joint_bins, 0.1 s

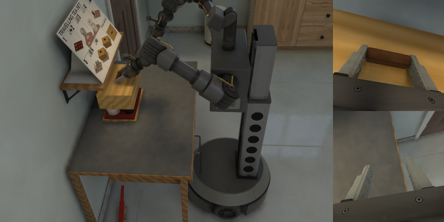R joints 129 67 -118 125 -71 -10 -35, 517 -420 925, 53 0 -85, 0 -100 0, 57. L joints 124 -5 -117 102 -70 -26 18, 628 4 971, 82 1 -57, 1 -100 0, 70. Torso joints 584. Base. Camera 147 1449 2083, 12 -72 -68, -99 -10 -6

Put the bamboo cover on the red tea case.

128 128 128 128 128 128 128 132 127 127 127 128 128 127 129 138 128 128 128 128
